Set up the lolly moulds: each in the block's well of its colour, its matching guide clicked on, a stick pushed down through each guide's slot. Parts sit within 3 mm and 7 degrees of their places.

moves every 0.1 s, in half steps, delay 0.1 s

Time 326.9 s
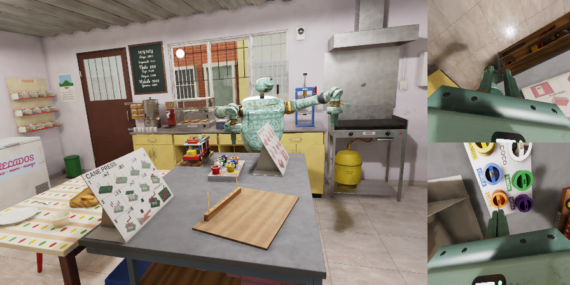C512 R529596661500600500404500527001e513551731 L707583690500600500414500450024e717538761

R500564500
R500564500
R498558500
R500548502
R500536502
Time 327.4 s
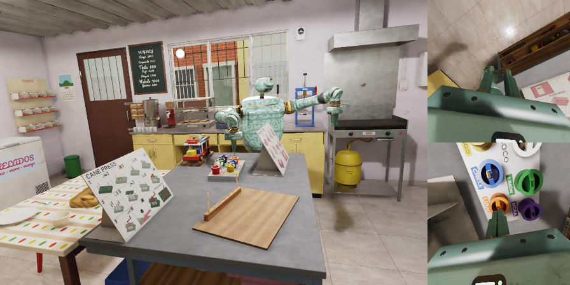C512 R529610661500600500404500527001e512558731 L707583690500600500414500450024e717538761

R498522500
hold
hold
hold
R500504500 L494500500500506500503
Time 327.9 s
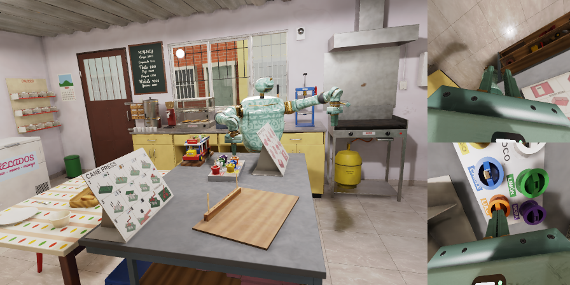C512 R529614661500600500404500527001e511560731 L707583690500600500414500450024e717538761

R500500500500500500523 L490500500500514500500
R500498500 L484500500500524500500
R500496500 L478500501500532498500
R500484502 L474500503500536498500
R500466502 L474500503500536500500
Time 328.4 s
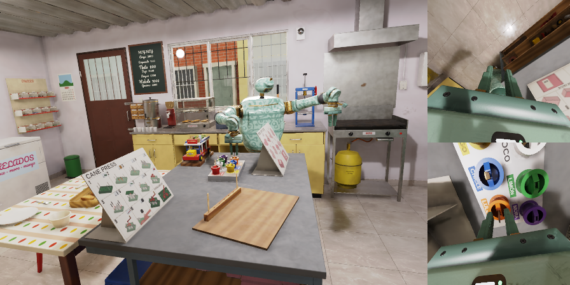C512 R529613661500600500404500527023e512559731 L703583690500600500405500468027e716539760

R502440506498498500500 L476500503500536500500
R510422514498494500500 L474500503500538500500
R523430535498484498503 L474500503500538500500
R536448555496474496500 L476500503500534500500
R542466567494468496500 L482500501500526500500
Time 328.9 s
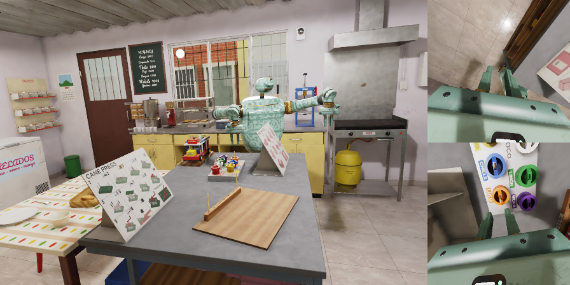C512 R533597666501600498402501519026e508552734 L696584690500600500400500504027e715541759

R546476571494468496500 L488498502500516500500
R548482573494468496500
R550484573494466496500 L500500502500502500500
R548484573494466498500
R548482571494466498500
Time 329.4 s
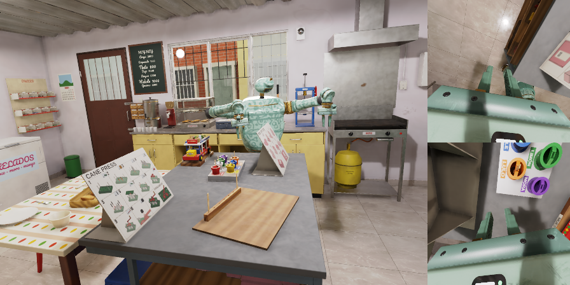C512 R545591686505600492401504487026e495551742 L693584690500600500401500515027e715541758

R548482571494466498500
R548484571494466498500
R548484571494466498500
R548484571492468498500
R546484569492468500500
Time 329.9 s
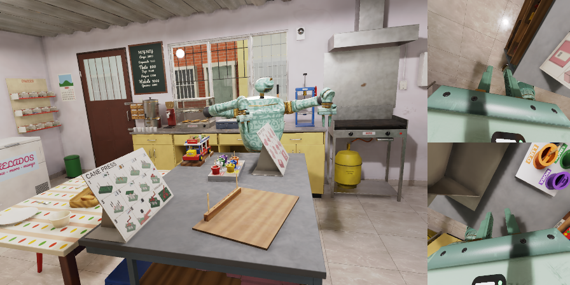C512 R558586705510599486410503457026e491549746 L693584690500600500401500514027e715541758

R542486565494470500500
R533488549496478500500
R521492531498486500500
R512496514500492498500
hold
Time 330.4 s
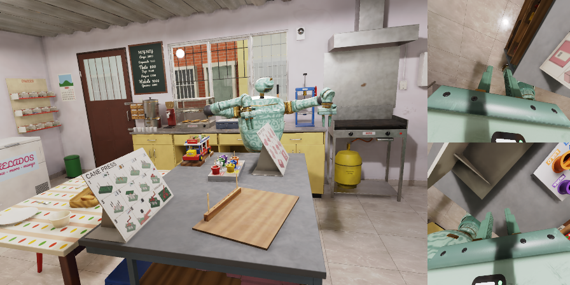C512 R567583718513598483421500439026e492547746 L694584691500600500401500514027e715541758

R500500502500500500500
hold
hold
hold
B500502498
B500506493
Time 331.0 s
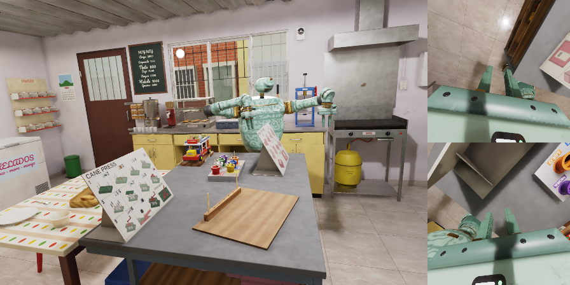C512 R567583718513598483421500439026e492547746 L694584690500600500401500514027e715541758

B499511488
B499516484
B499520479
B499524474
B499529470
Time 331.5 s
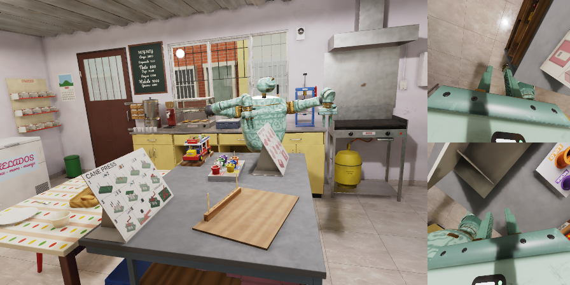C512 R568583721512598483418500443026e495547753 L693584687500600500402500519027e718541753

B499533466
B499536462
B499539458
R500500500 B499543454
B499547451
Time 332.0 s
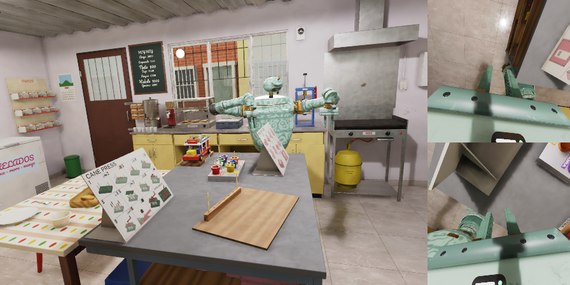C512 R572583729510598481411500455026e504547770 L692584678500600500405500533027e725541740

B499549448
B499551446
B499554443
B499556441
B500558438
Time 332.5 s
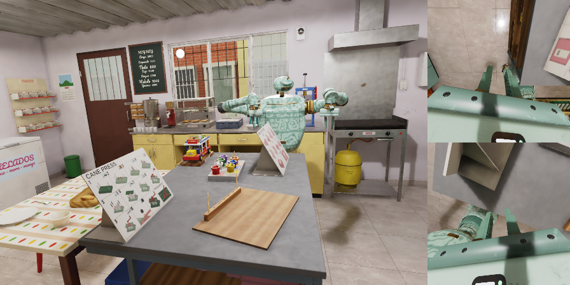C512 R581583739506598480403500474026e522547793 L687584665500600500414500551027e732541719

B500560437
B499560437
B499561436
L500498502 B500561435
B500561435
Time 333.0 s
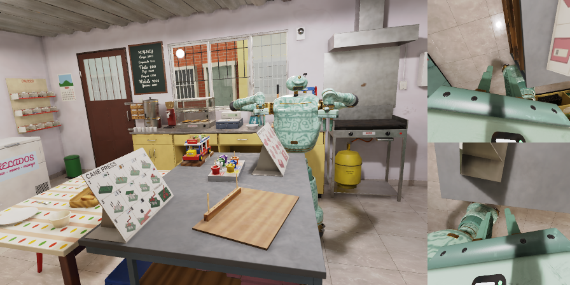C512 R593583749501598479400500498026e549547816 L678584651500600500429500570027e736541693

B500561435
B500561436
B499560437
B499558439
B499556440
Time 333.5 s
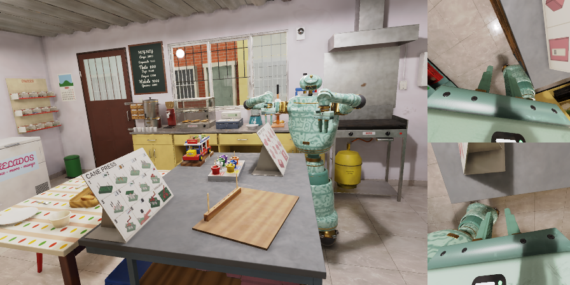C512 R608583755495598479403500523026e582547831 L666584640500600500449500586027e732541666

B499555442
B499553445
B500550448
B500547450
B499544453
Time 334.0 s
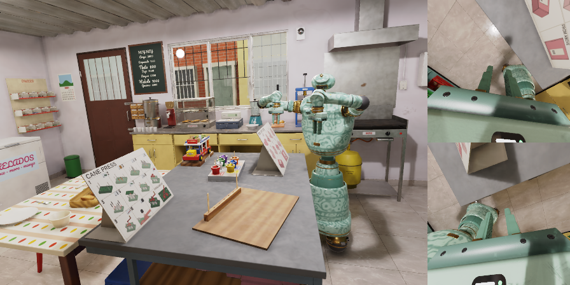C512 R622583758491598481410500543026e613547838 L654584632500600500469500595027e723541644

B499541457
B499537461
B499533465
B499529469
B499525473
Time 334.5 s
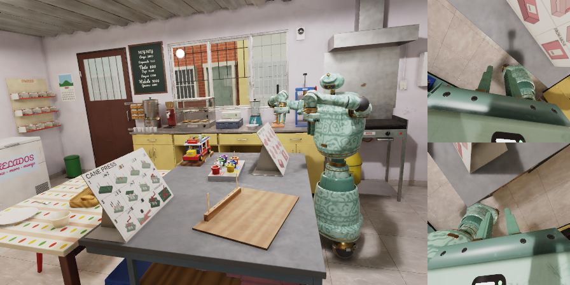C512 R632583758488598483418500557026e636547838 L643584629500600500485500599027e714541629

B499521478
B499517482
B499512487
B499507492
B500503497
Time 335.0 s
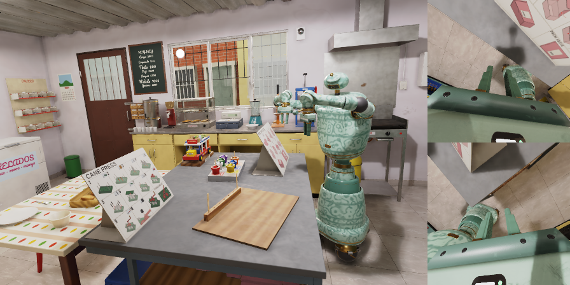C512 R637583757487598484423500564026e648547837 L638584628500600500493500600027e708541622

hold
hold
hold
hold
B500501500
B501503499
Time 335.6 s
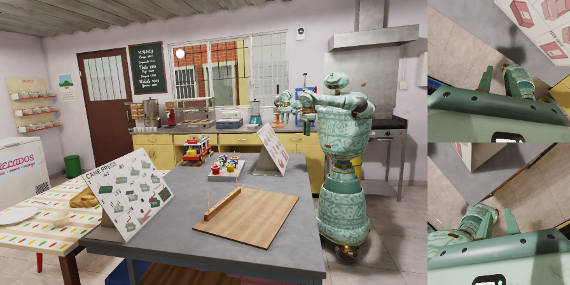C512 R638583757487598484423500564026e649547836 L637584628500600500493500600027e708541621

B503507497
B505511495
B506515494
B508519493
B509522492
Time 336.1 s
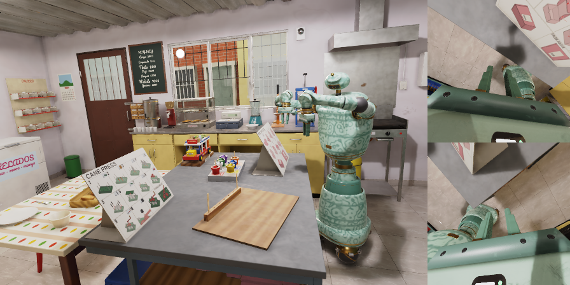C512 R637583754486598484424500565026e650547833 L635584624500600500494500600027e706541617

B511526490
B512529489
B514532487
B515536486
B516540485
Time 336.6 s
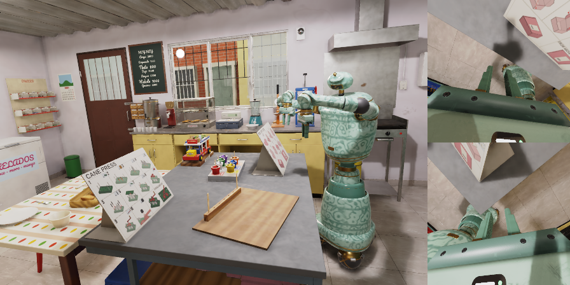C512 R636583742486598485427500568026e652547821 L629584613500600500498500600027e699541603

B518542484
B520545483
B520547482
B521550480
B522552480
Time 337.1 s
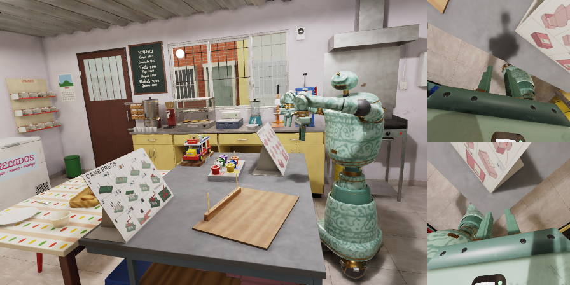C512 R634583724485598485431500573026e654547801 L619584595500600500505500600027e688541580

B524554479
B524556478
B525558477
B526559477
B526560477
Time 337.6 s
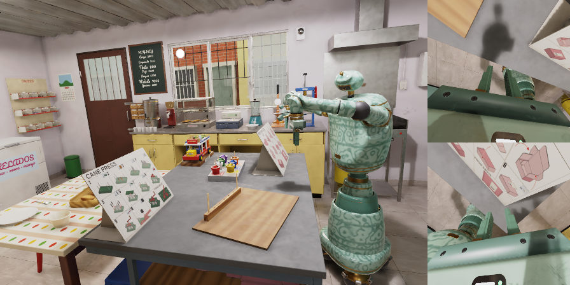C512 R629583701484598487438500578026e656547776 L603584574500600500513500599027e671541553

B526561477
B527562476
B527562476
B527563476
B527563476
